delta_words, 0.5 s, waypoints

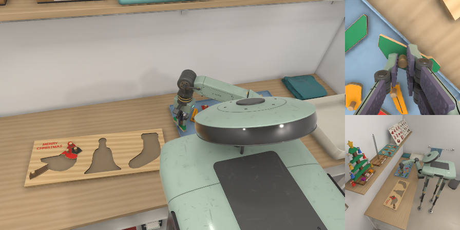R 98 905 843, 0 100 0, -86 0 51, 11. Base. Camera 976, 4 72 70, 100 -6 0

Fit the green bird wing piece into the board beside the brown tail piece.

R left 173 up 7 near 63 cw 33 close 3 B500500500
